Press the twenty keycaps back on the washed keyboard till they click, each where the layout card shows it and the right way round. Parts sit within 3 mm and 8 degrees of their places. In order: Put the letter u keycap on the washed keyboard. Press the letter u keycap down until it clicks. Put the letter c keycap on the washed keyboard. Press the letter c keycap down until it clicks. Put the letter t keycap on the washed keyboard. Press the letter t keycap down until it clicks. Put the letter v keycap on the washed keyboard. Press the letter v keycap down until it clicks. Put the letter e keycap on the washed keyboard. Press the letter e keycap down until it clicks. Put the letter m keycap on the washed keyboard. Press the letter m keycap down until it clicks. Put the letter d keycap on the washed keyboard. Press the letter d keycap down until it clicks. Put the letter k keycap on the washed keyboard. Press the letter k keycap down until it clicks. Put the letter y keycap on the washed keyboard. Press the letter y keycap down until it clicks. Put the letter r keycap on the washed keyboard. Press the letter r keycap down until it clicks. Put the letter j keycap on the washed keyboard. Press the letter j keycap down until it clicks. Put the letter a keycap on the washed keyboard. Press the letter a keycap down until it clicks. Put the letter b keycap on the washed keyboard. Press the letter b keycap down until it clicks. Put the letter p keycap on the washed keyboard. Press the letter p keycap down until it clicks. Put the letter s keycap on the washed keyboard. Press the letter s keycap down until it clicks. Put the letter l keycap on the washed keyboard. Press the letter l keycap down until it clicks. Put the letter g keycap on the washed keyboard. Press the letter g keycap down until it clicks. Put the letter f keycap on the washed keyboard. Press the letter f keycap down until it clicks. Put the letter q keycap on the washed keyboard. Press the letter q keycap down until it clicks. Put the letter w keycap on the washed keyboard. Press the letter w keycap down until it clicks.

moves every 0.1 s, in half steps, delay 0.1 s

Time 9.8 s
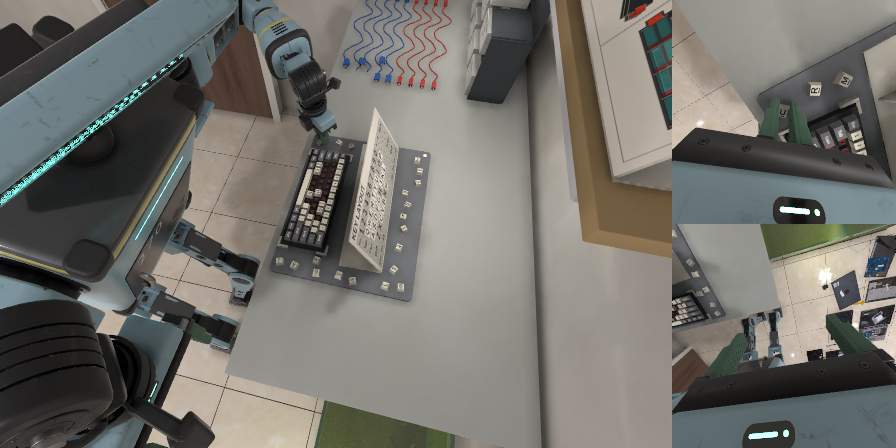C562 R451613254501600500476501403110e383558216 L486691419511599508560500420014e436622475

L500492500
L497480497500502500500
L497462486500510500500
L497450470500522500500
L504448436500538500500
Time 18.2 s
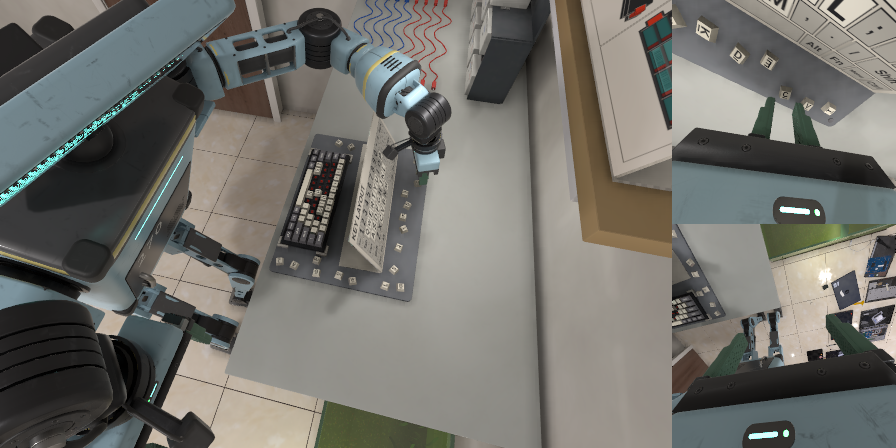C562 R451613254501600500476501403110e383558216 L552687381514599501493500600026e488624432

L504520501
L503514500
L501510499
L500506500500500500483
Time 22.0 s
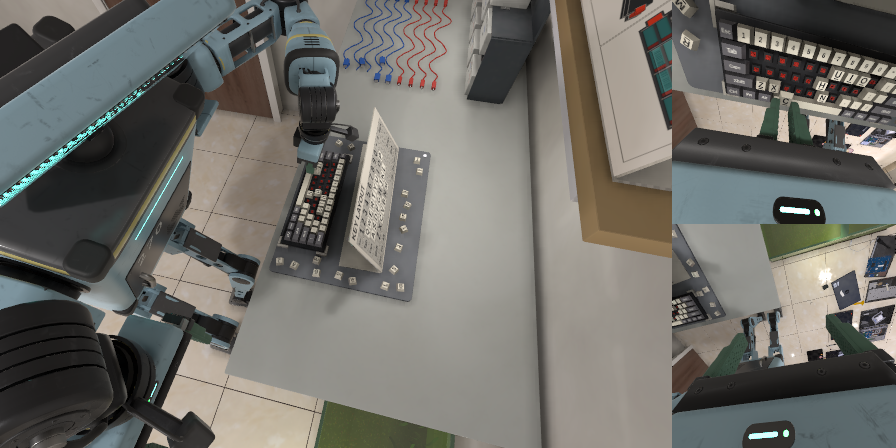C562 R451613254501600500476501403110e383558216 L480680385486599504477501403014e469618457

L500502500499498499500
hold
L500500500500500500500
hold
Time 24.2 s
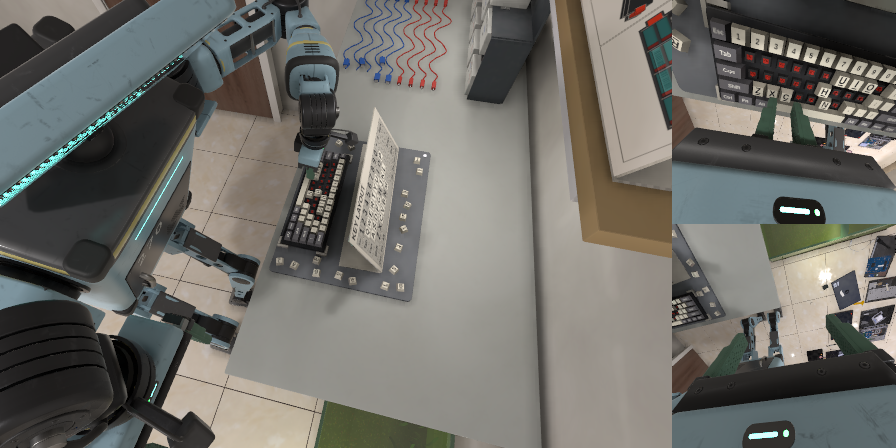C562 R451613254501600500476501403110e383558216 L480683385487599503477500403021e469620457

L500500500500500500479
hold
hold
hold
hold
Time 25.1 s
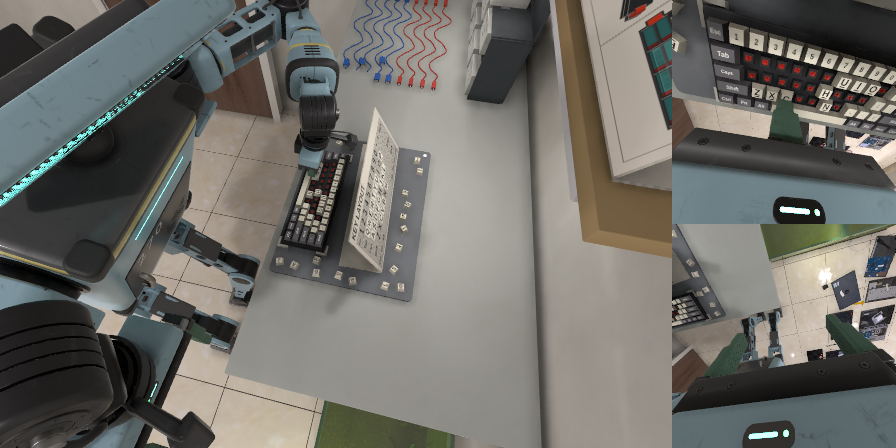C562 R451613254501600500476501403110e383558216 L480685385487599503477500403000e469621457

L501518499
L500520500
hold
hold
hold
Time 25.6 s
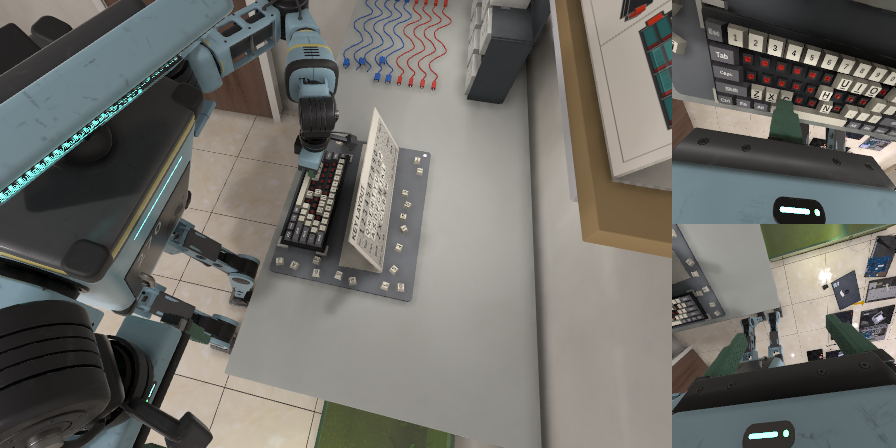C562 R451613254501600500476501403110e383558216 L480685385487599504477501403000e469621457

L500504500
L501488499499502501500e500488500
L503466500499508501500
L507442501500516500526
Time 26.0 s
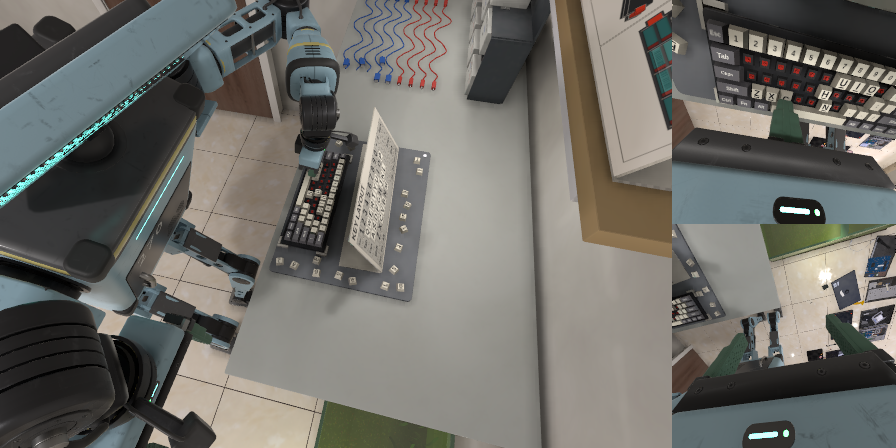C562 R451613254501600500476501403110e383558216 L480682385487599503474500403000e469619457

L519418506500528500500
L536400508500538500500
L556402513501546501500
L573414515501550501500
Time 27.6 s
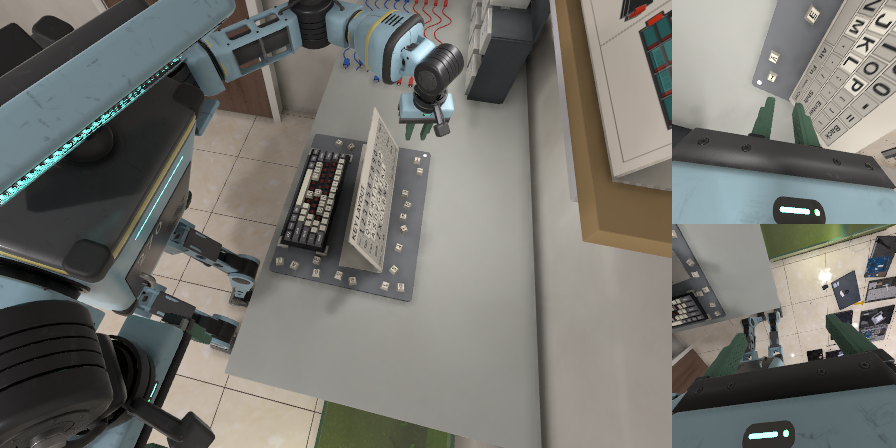C562 R451613254501600500476501403110e383558216 L549671399500599513400499508026e486615436

L527578511501530499500
L513556506501520499500
L504534504500510497500
L502518504500504497500
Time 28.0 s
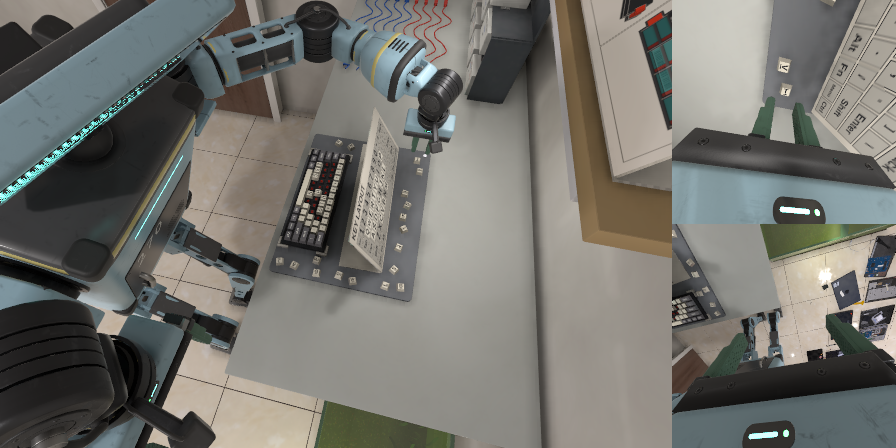C562 R451613254501600500476501403110e383558216 L552683401503599513403500525026e487621435

L500508503501502499500
hold
hold
hold
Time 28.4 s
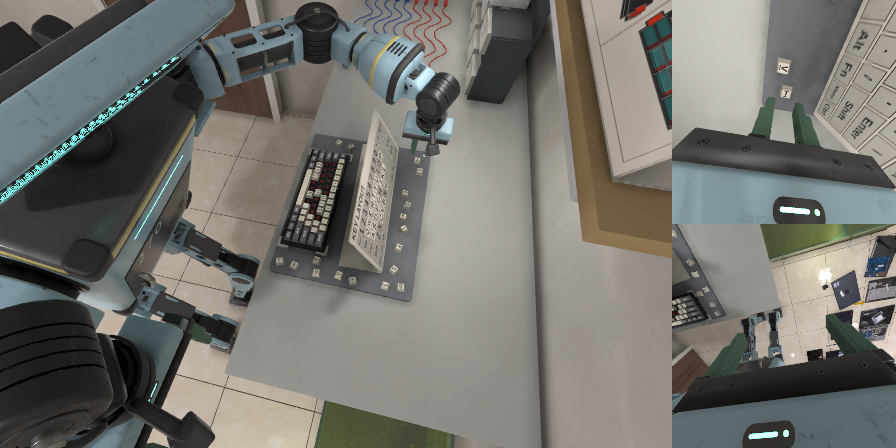C562 R451613254501600500476501403110e383558216 L553684401504599514403500526026e487621435

L500510503
L499520504
L499524504
L500522503
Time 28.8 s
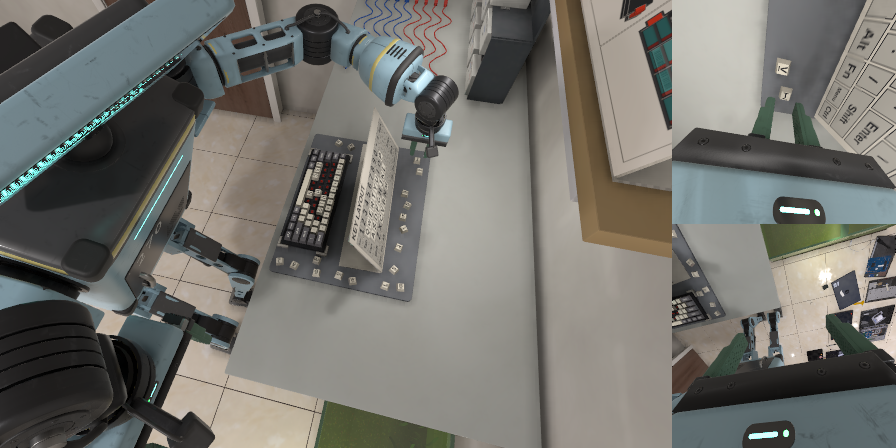C562 R451613254501600500476501403110e383558216 L552688402504599514403500525026e486623436

L500520503499500501500
L500514503
L500508500
L500504500499500499483
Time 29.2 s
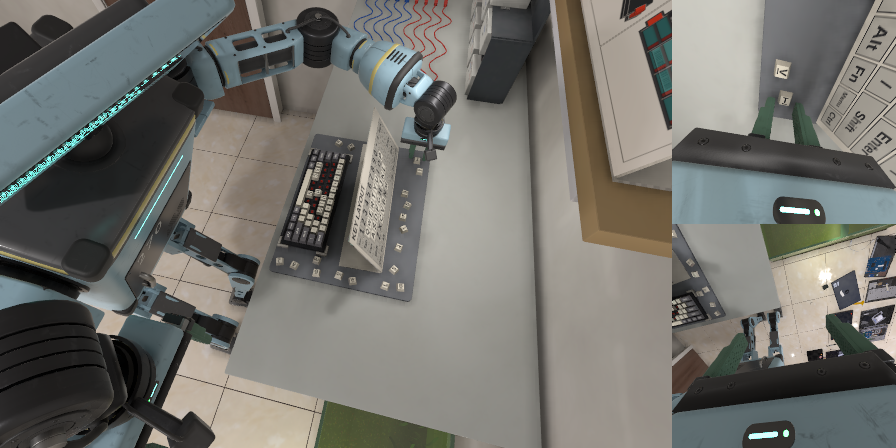C562 R451613254501600500476501403110e383558216 L552691403503599513403500525026e486624435

hold
hold
hold
hold
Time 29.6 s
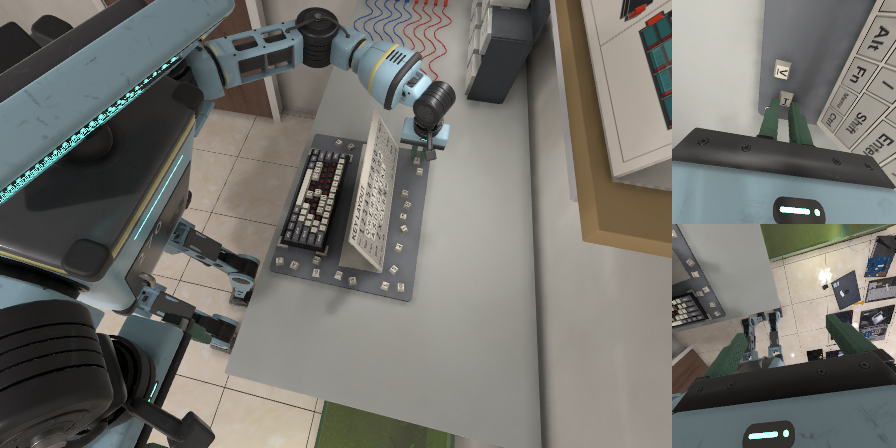C562 R451613254501600500476501403110e383558216 L552691403504599513403500525014e486624436

L500492497
L500480497500498500500
L497462494500488500500
L491444492500478500500e503472500
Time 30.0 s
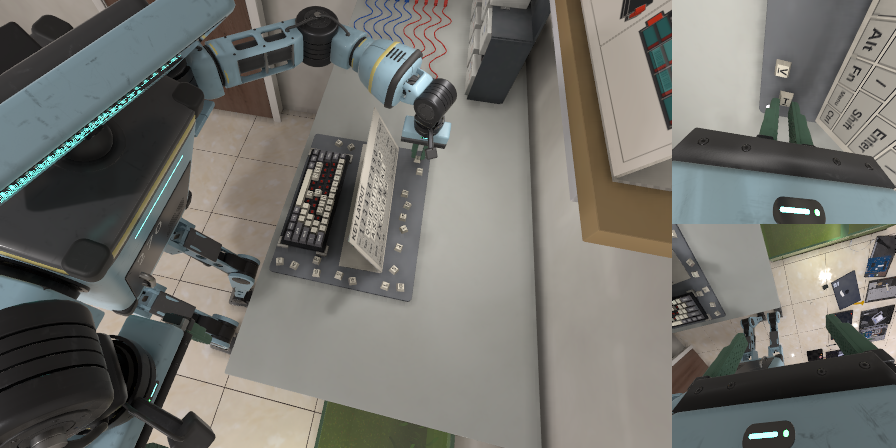C562 R451613254501600500476501403110e383558216 L552687402503599513402500522014e486623436

L475420486501464501500e499462504
L459404479501452501500e491458510
L444400476500446500500e489460515
L431408472499446501500e487464518
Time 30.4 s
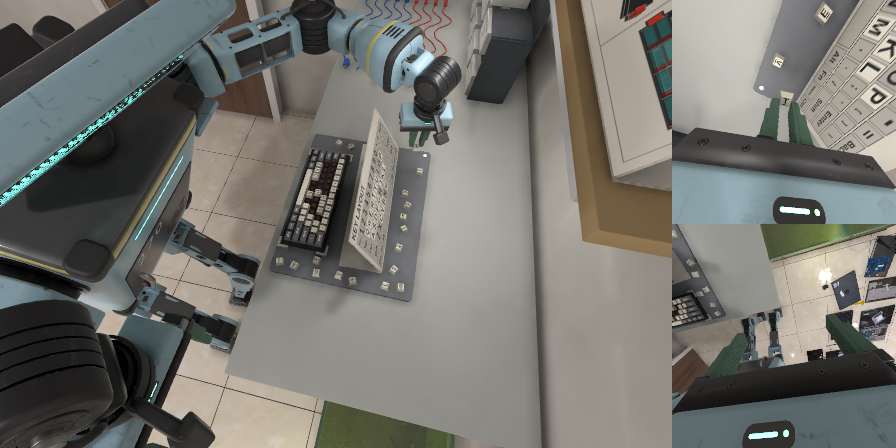C562 R451613254501600500476501403110e383558216 L544667398500599514401501490014e485614438

L416424470499448501500e483470522
L406430466499448501500
L396450465500450503500
L392466461500450503500
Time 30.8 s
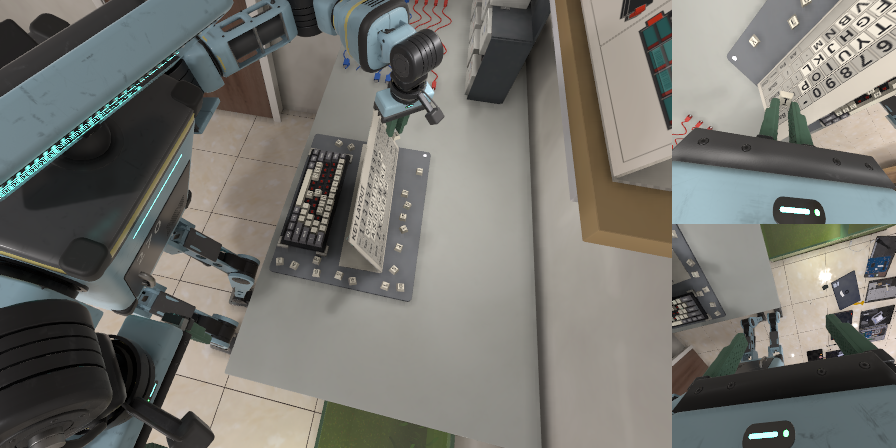C562 R451613254501600500476501403110e383557216 L525653391494599513412501453014e481609443

L389484459499448501500
L389506461499448501500e485496519
L393534463499446501500e488504516
L405558465497444503500e490516517
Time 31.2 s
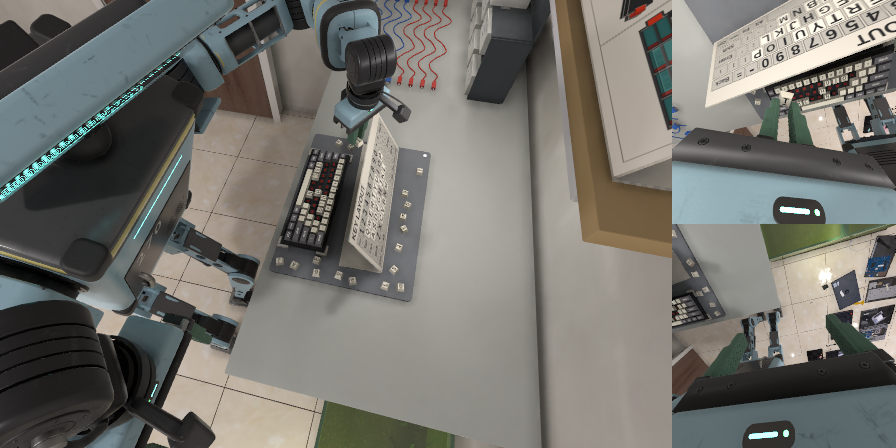C562 R451613254501600500476501403110e383558216 L502654382491599510436501423014e477608447

L424578471497446503500e494524513
L442588477499450501500
L462586485499460501500
L481570491497472500500
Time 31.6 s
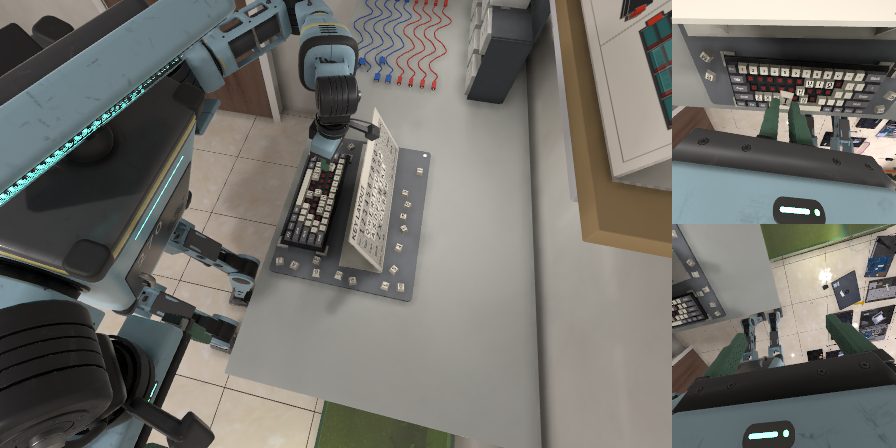C562 R451613254501600500476501403110e383558216 L489671377487599505467501406014e477614449

L491552495497482500500
L497534497500488500500
L499520499500492500500
L500512500
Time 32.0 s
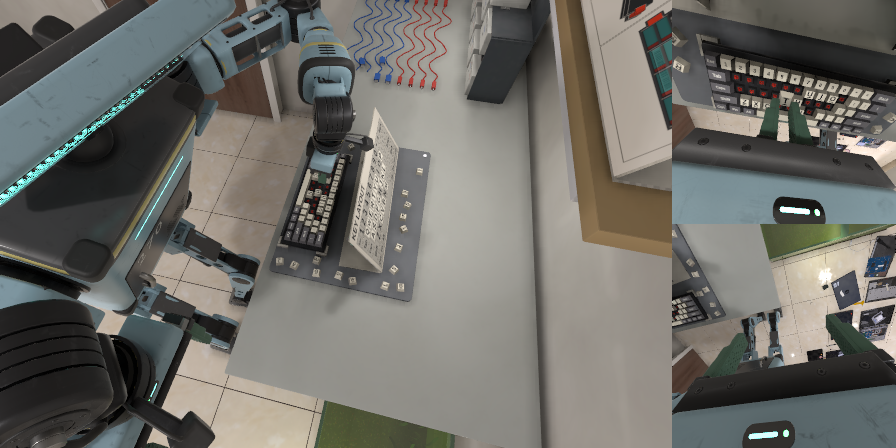C562 R451613254501600500476501403110e383558216 L488679377487599503477500403014e477618449

L500506500
hold
hold
L499508501
L499516501
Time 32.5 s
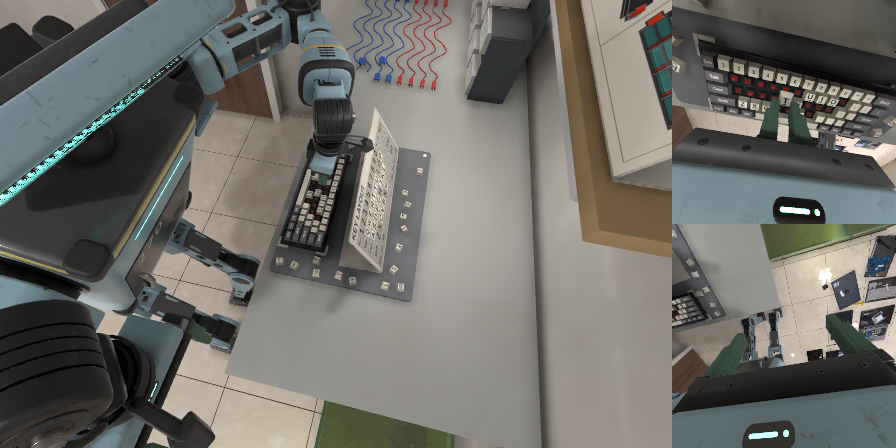C562 R451613254501600500476501403110e383558216 L488680377487599503477500403014e477619449

L499518501
L500518500
L500516500
L500512500
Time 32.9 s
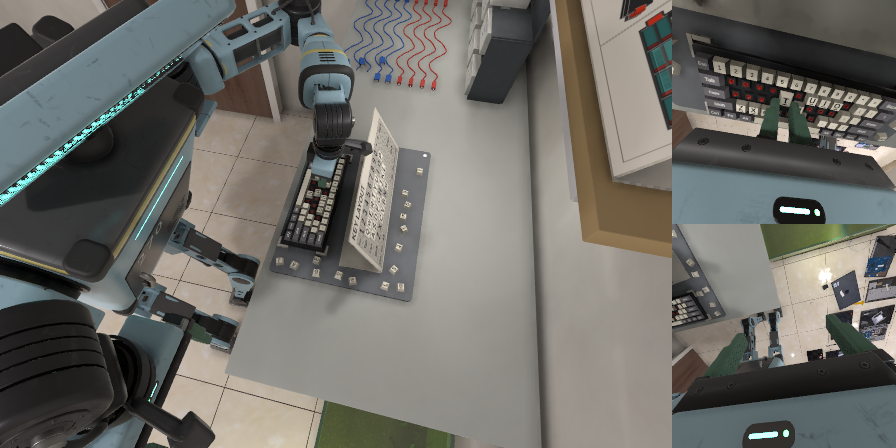C562 R451613254501600500476501403110e383558216 L487684377486599503477500403014e477620449

L500506500
L500502500500500500510
L500502500500500500507
hold
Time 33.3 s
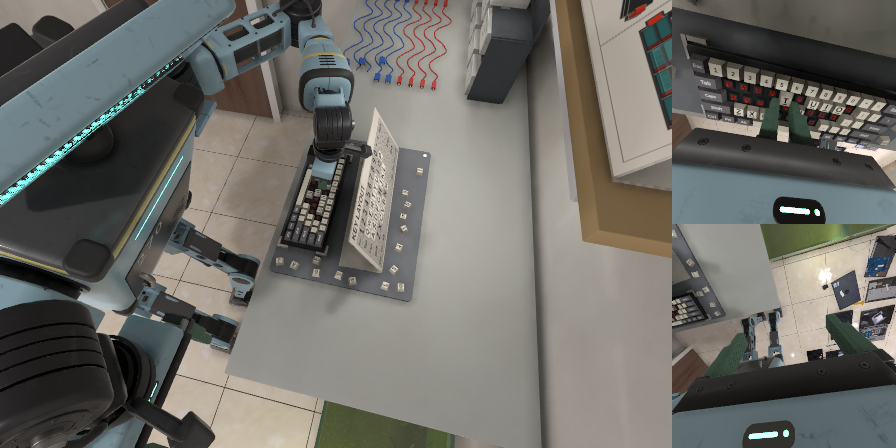C562 R451613254501600500476501403110e383558216 L487685377487599503477500403024e477621449

L500500500
L500498500
L500492500
L500486500
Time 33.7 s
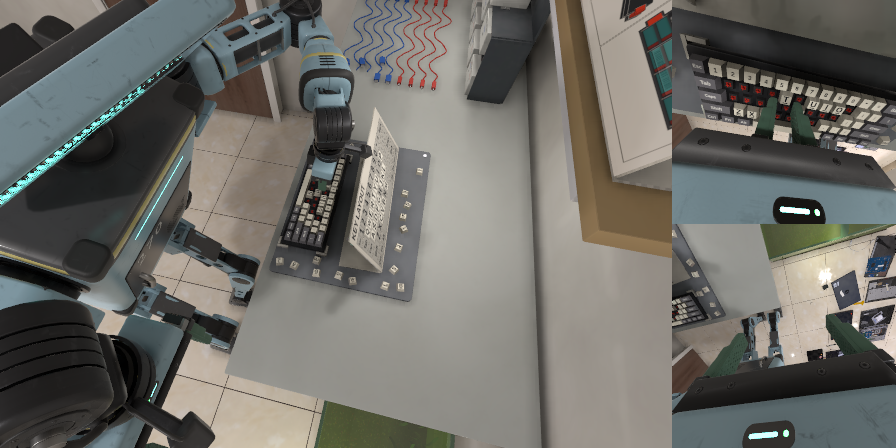C562 R451613254501600500476501403110e383558216 L487685377487599503477500403021e477621449

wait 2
L500500500
hold
L500500500500500500479
hold
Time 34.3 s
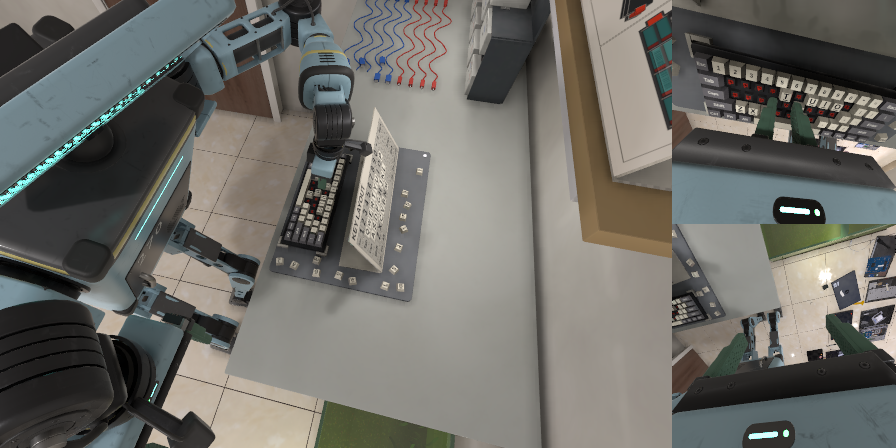C562 R451613254501600500476501403110e383558216 L487683377487599503477500403021e477620449

hold
hold
hold
L500506500
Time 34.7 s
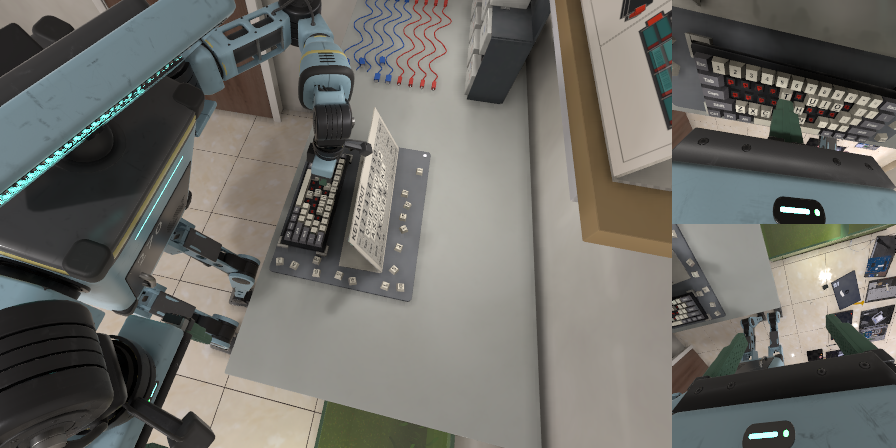C562 R451613254501600500476501403110e383558216 L487683377487599503477500403000e477620449

L501514499
L501516499
L501516501
L500518500
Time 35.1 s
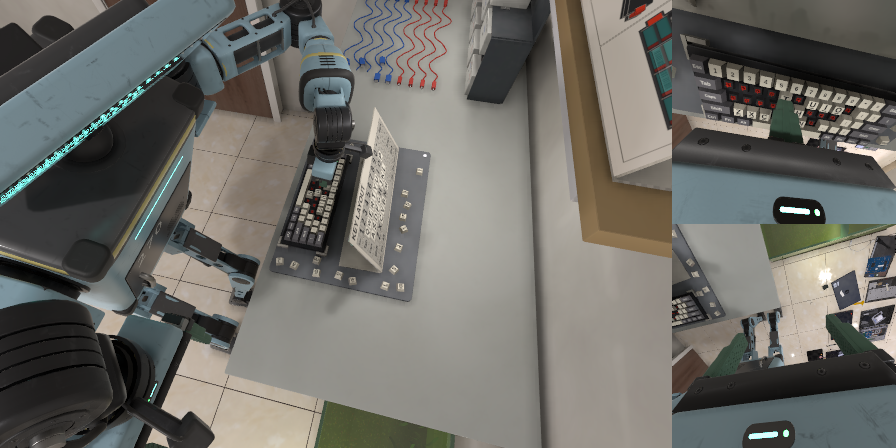C562 R451613254501600500476501403110e383558216 L488685377487599503477500403000e477621449

L499520501
hold
hold
L499506501501500501500e503492497
L500490500500502500500e500490500
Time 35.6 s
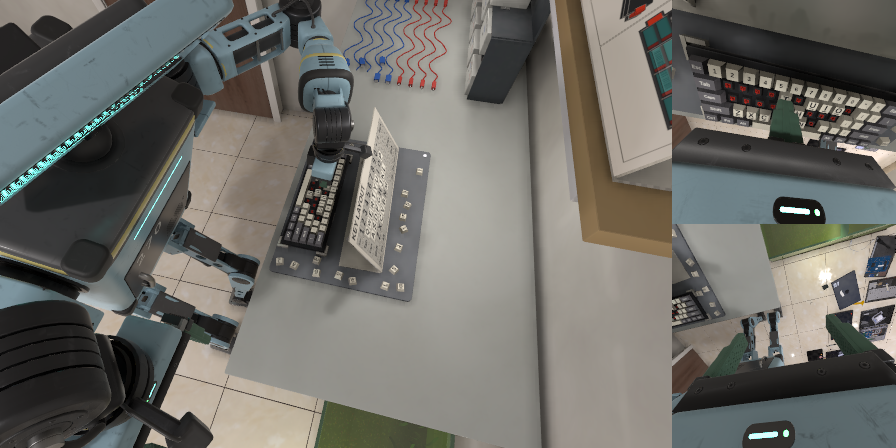C562 R451613254501600500476501403110e383558216 L487685377487599503477500403000e477620449

L500470500500516500500e500486500
L500450503500532500526e500478500
L507430504500552500500e503468494
L516416506501568501500
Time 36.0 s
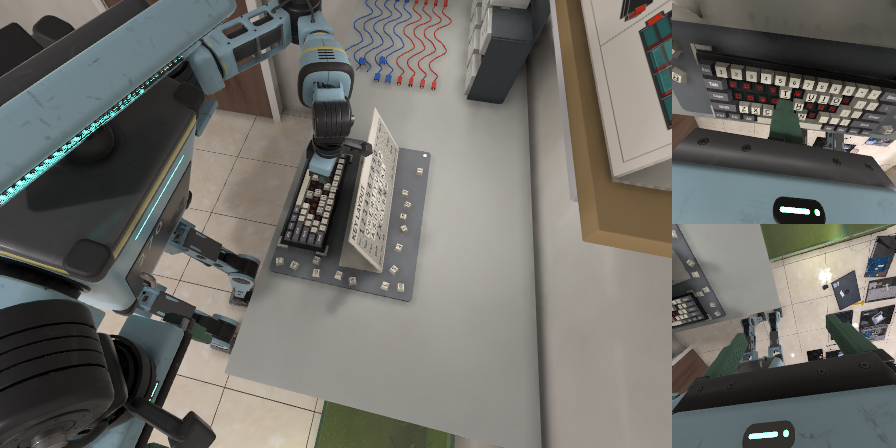C562 R451613254501600500476501403110e383558216 L488678377488599505461500408009e477616449

L524414509503576500500
L532424513503580500500
L543430515500580500500
L552438517500580500500
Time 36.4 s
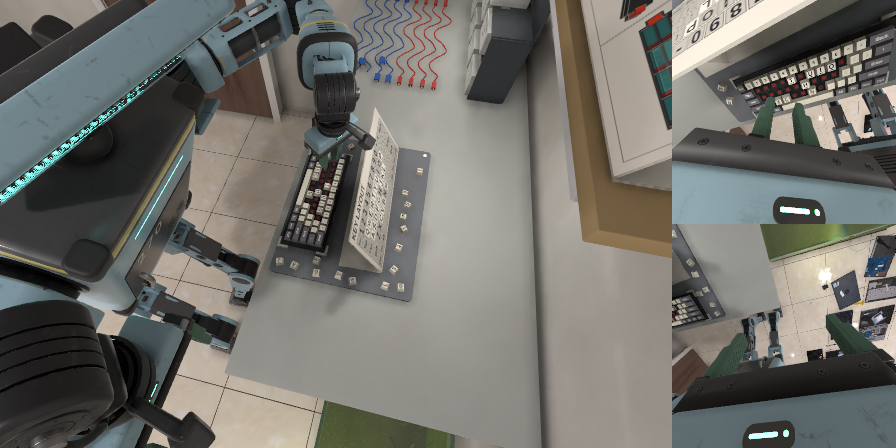C562 R451613254501600500476501403110e383558216 L494660379493599511417500444026e478610447

L565450518503580500500e505480491
L576462520503580500500e505486491
L583478522501580499500e504494493
L587492523501578499500
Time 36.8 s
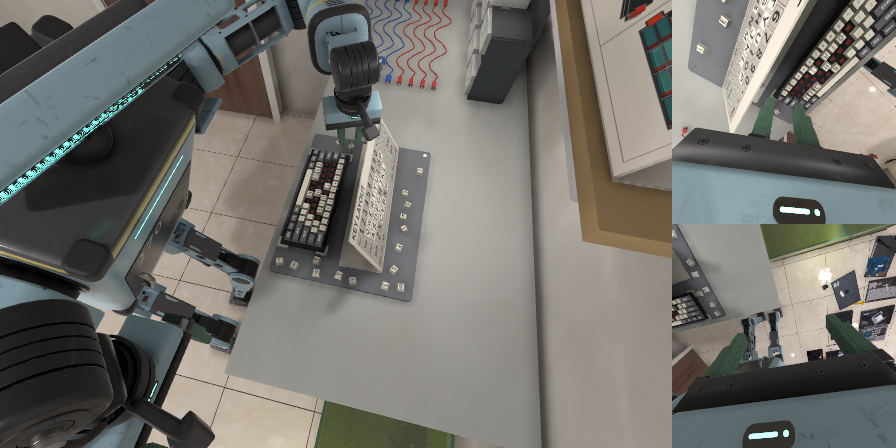C562 R451613254501600500476501403110e383558216 L508650384500599513400500499026e478607446

L592508521501578499500
L593522520501578499500
L591536518501578499500
L587546514501578499500e509516490
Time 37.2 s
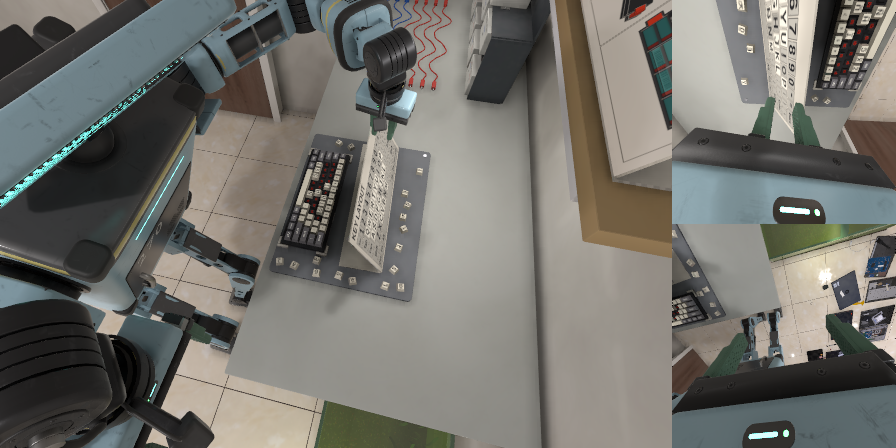C562 R451613254501600500476501403110e383558216 L528653388507599511416500554026e481610444

L578556512501578499500e508518491
L571560508500578497500e509522490
L564570507500578497500e508528491
L555572504500578497500
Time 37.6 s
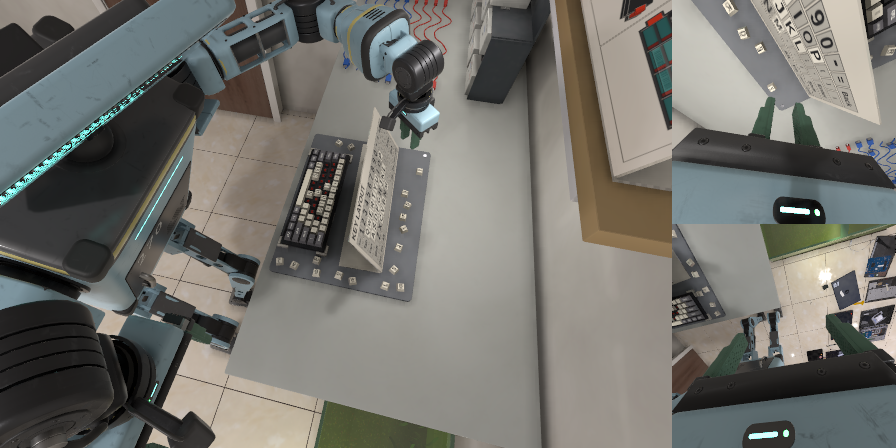C562 R451613254501600500476501403110e383558216 L544664391512599505459500591026e483615441

L544576502501574499500
L533572500501566499500
L520560499499552499500
L510544498499538499500
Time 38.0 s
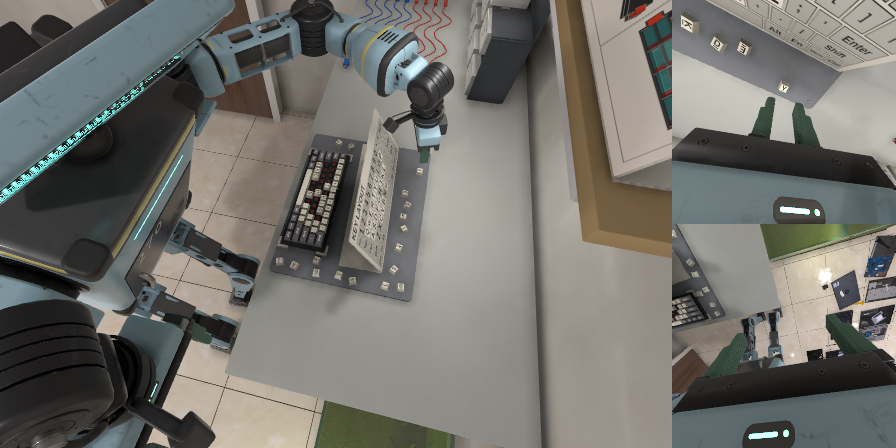C562 R451613254501600500476501403110e383558216 L553679391513599499509500600026e485621438

L506526497499522499500
L503514497500512500500
hold
L500502500
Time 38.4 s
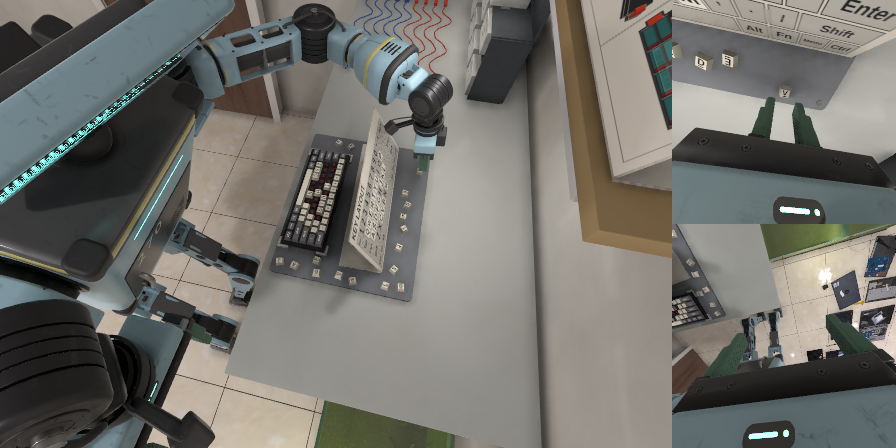C562 R451613254501600500476501403110e383558216 L554684391513599496525500597026e485623438

hold
hold
L500510500
L501520499500500497500
L504524498
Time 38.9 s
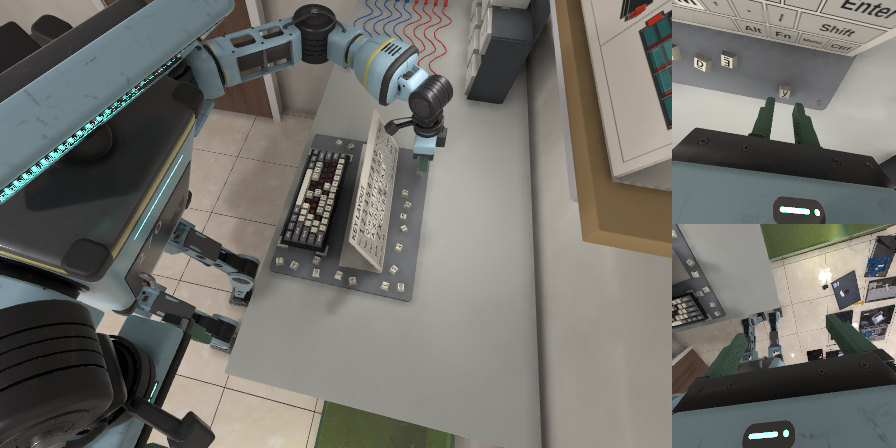C562 R451613254501600500476501403110e383558216 L554686391513599496524500597026e485624438

L503522500
L503518500
L501516499
L501510499
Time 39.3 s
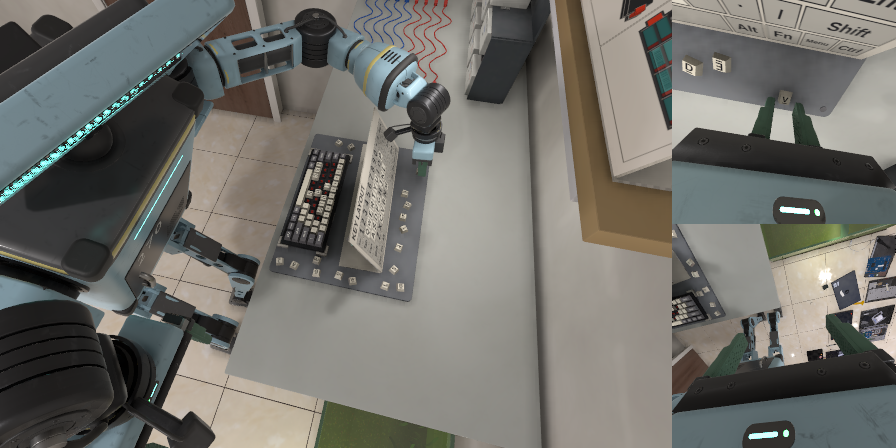C562 R451613254501600500476501403110e383558216 L554690391514599496525500597026e485626437

L500506500500498500483
hold
L500500500
hold
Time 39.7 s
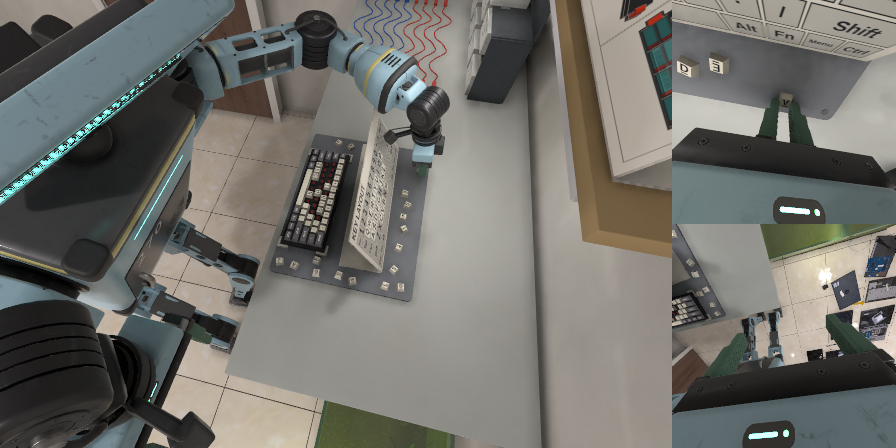C562 R451613254501600500476501403110e383558216 L555691390514599497524500597014e485626437

L500500500
L499492501
L497482500500498500500e500484503
L496466502500486500500
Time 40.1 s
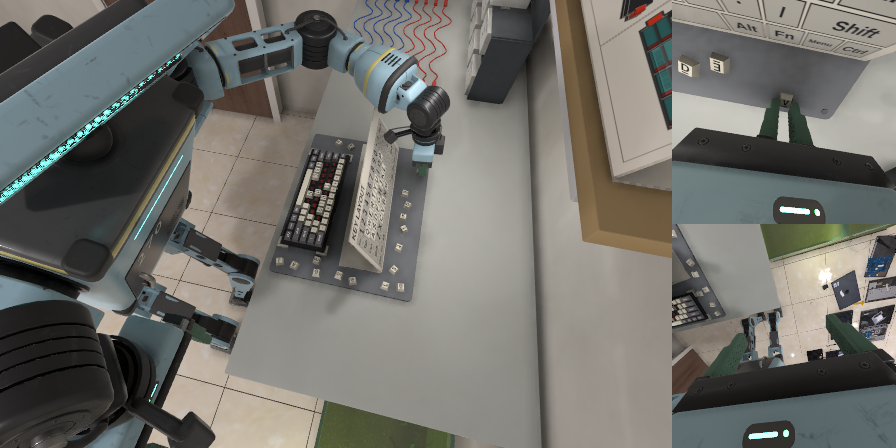C562 R451613254501600500476501403110e383558216 L554690391514599497524500597014e485625437

L490452502500470500500
L482436502500448500500
L473422503500432500500
L465418500500426500500
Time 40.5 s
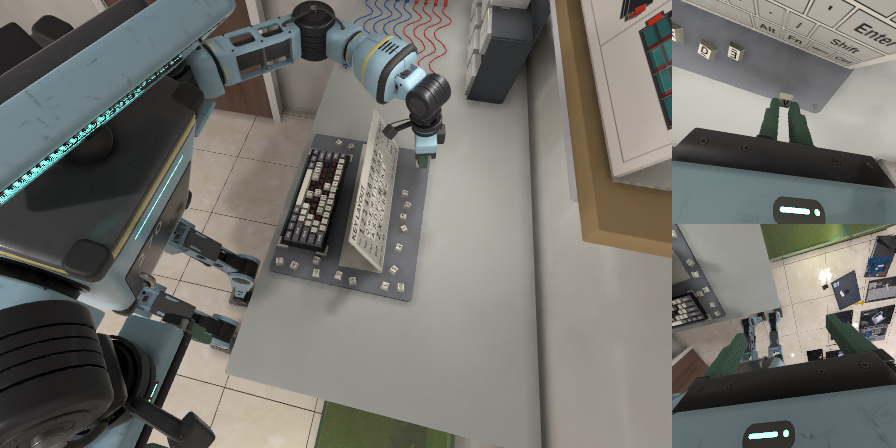C562 R451613254501600500476501403110e383558216 L551679391515599501495500600014e484619440

L455422499499424501500e493466510
L446430497499424501500e491464510
L437436494500424503500
L432440492499424501500
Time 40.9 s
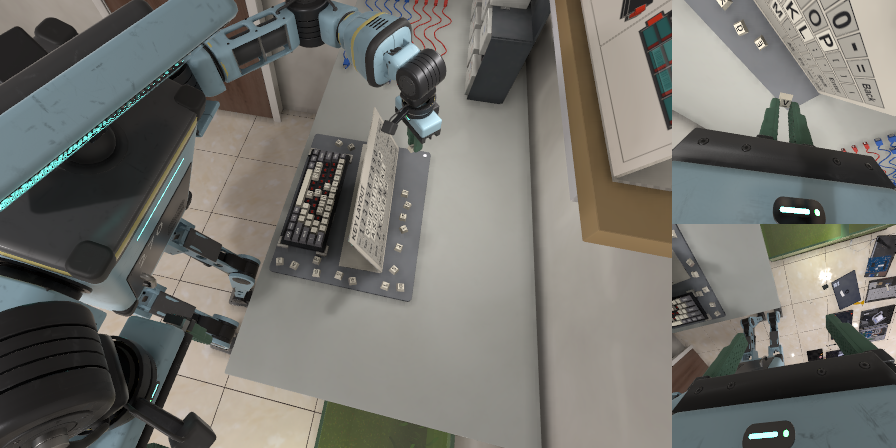C562 R451613254501600500476501403110e383558216 L541662390513599508443501582014e482612442

L423454492500424503500
L416458488499424501500
L409468487499424501500e489482512
L404482486500426503500e488484513
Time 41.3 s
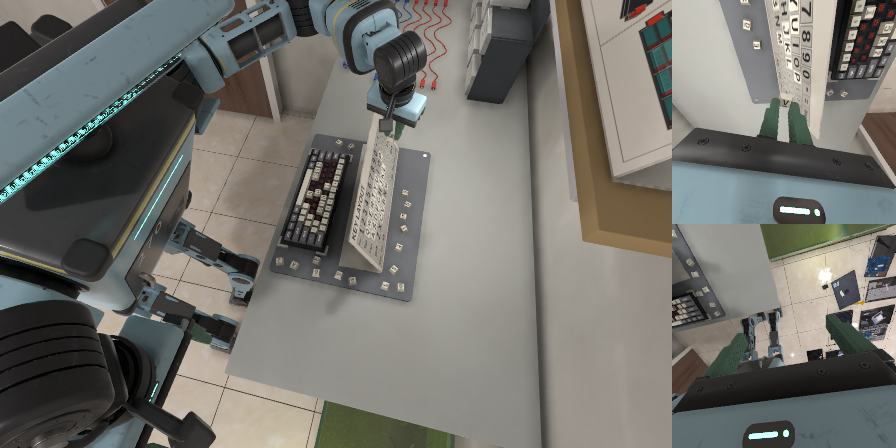C562 R451613254501600500476501403110e383558216 L525652388507599513408501539014e479609445

L403494485500426503500e489492515
L402506483499426501500e491498513
L404518483497426503500e490504517
L411530484497426503500e489506515
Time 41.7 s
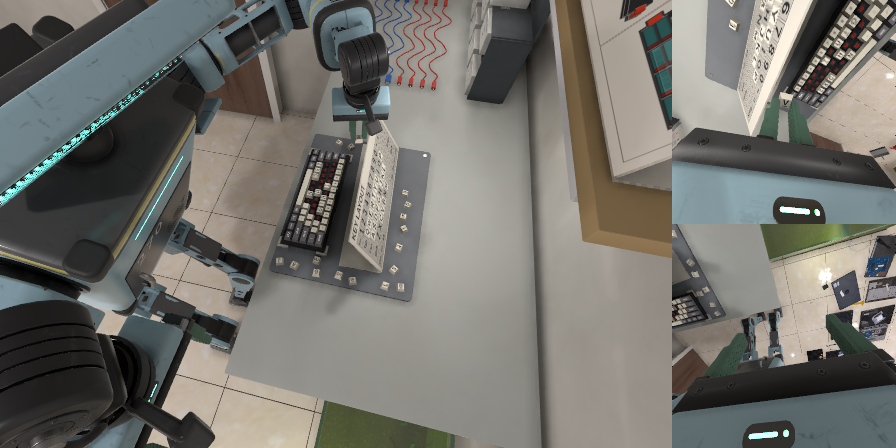C562 R451613254501600500476501403110e383558216 L504651385499599515401501485014e477608448

L416542486497424503500e488510516
L423554487499422501500
L433562488499424501500
L447568490499426501500
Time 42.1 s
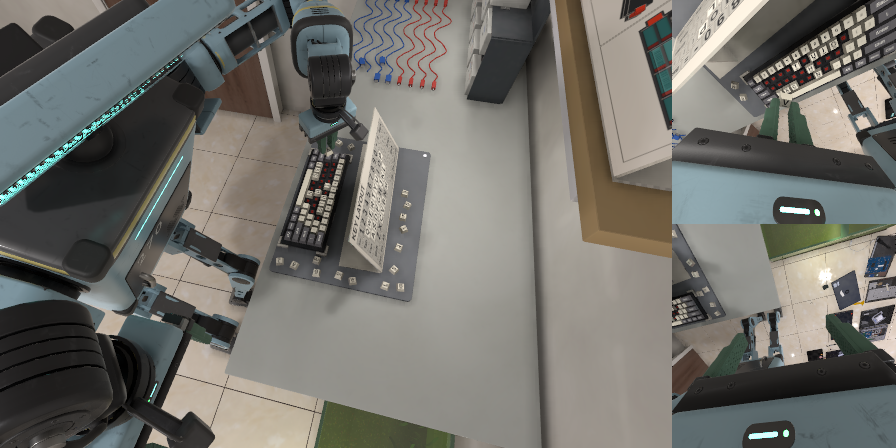C562 R451613254501600500476501403110e383558216 L487661382491599511424501434014e475612451

L460568491499430501500
L474562493499440501500
L484552496499454501500
L493538499497468500500
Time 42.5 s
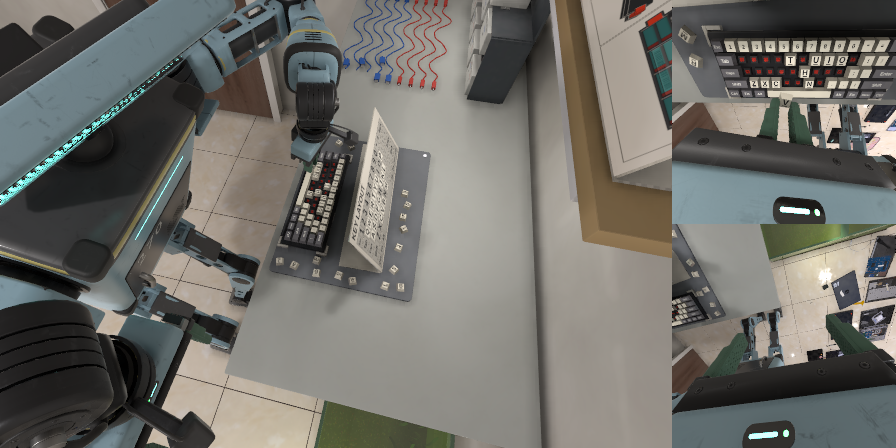C562 R451613254501600500476501403110e383558216 L479675381486599506463500407014e473618453

L496526499499480499500e495504506
L499516499500488500500
L501508499500494500500
hold
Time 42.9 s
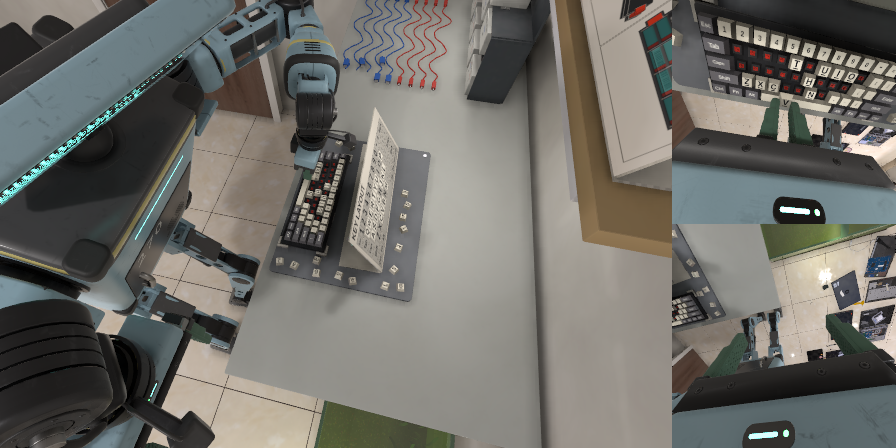C562 R451613254501600500476501403110e383558216 L478680380486599503477500403014e473618454

L500502500500498500500
hold
hold
hold
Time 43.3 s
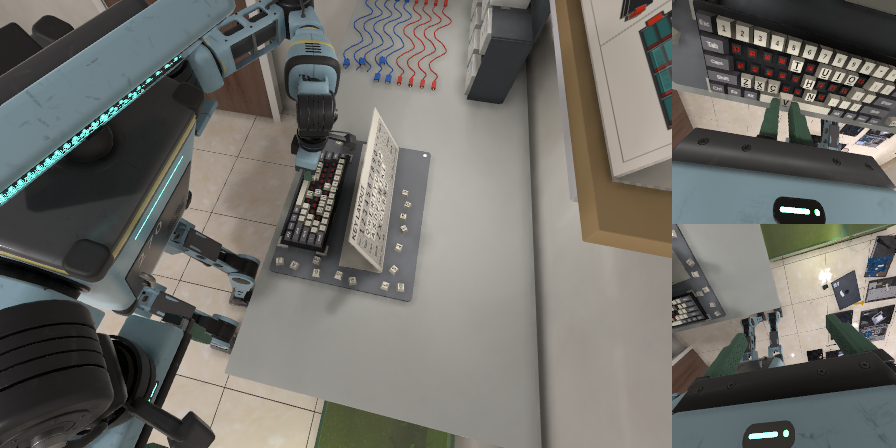C562 R451613254501600500476501403110e383558216 L478680380486599503478500402014e473619454

L501506501
L503514500501500499500
L503518500
L503518500
L501514501
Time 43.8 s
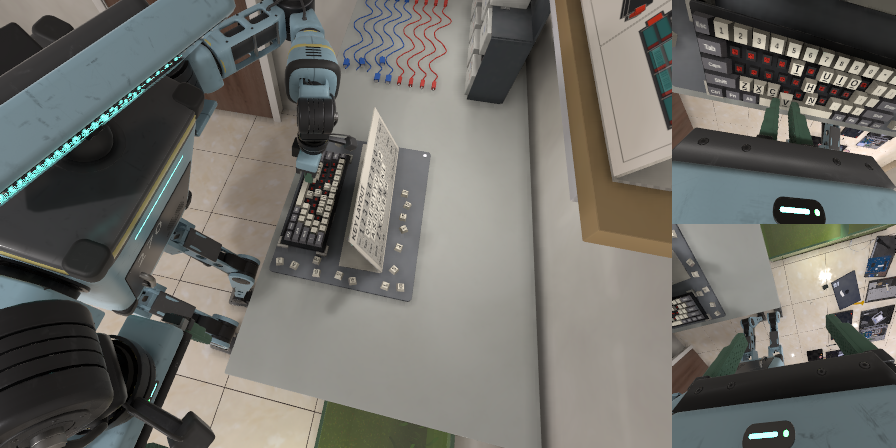C562 R451613254501600500476501403110e383558216 L479683380486599504478500402014e473620453

L500512500
hold
L500504500499500499510
L500502500499500499507
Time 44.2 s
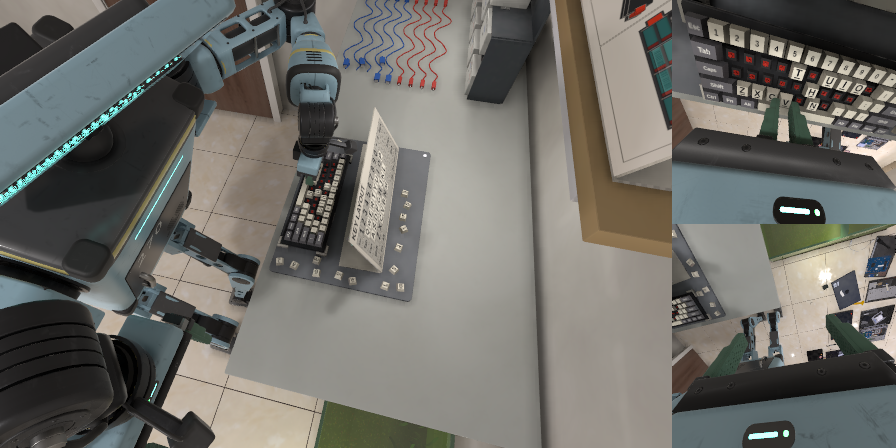C562 R451613254501600500476501403110e383558216 L479685380486599503478500402015e473621454

L500500500500500500500
hold
hold
L500494500
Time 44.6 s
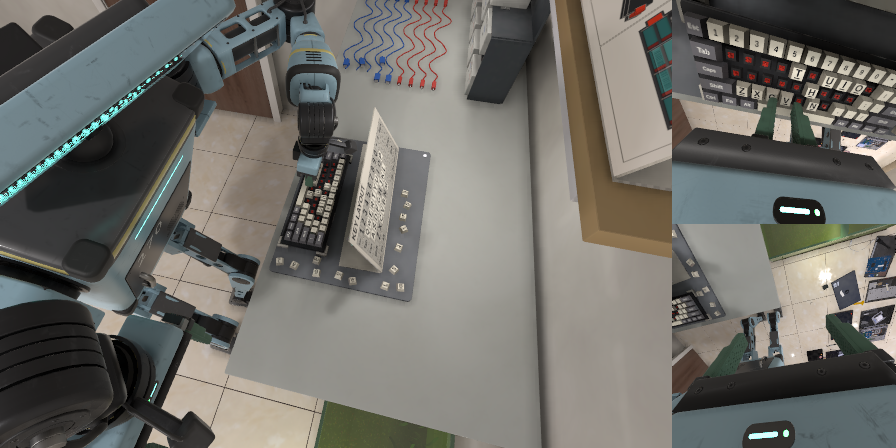C562 R451613254501600500476501403110e383558216 L479685380487599503478500402021e473621454

L500488500
L500490500
hold
hold
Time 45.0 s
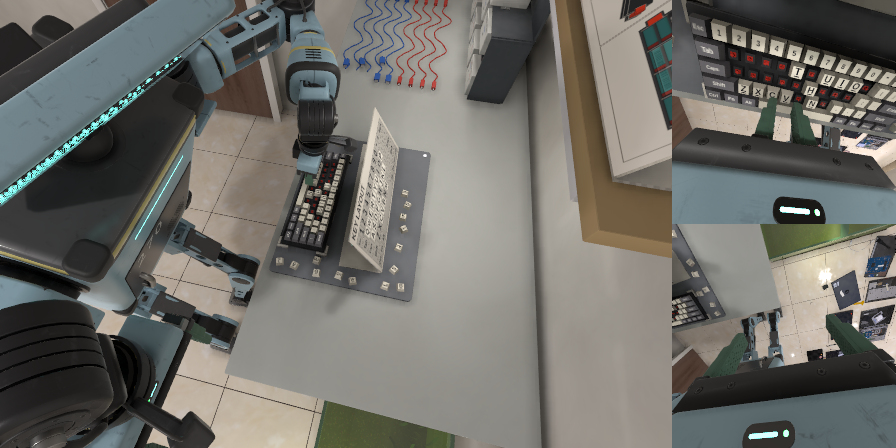C562 R451613254501600500476501403110e383558216 L479683380487599503478500402021e473620454

L500500500500500500479
hold
hold
hold
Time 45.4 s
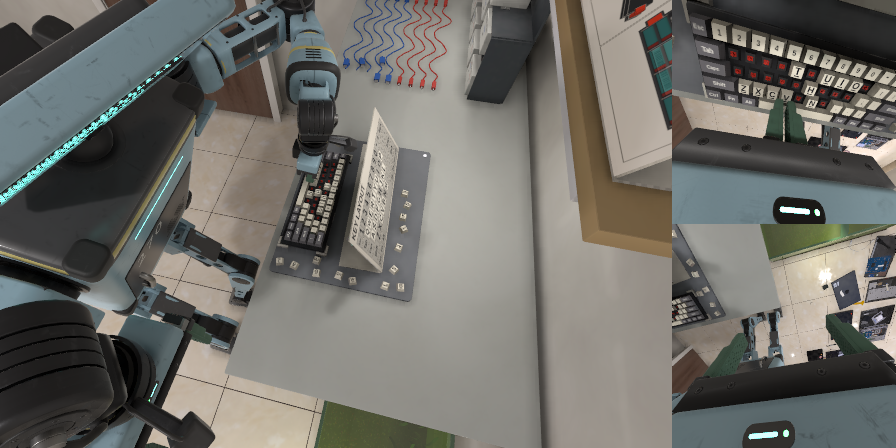C562 R451613254501600500476501403110e383558216 L479683380487599503478500402000e473620454

hold
L497506500
L496514502
L497518500
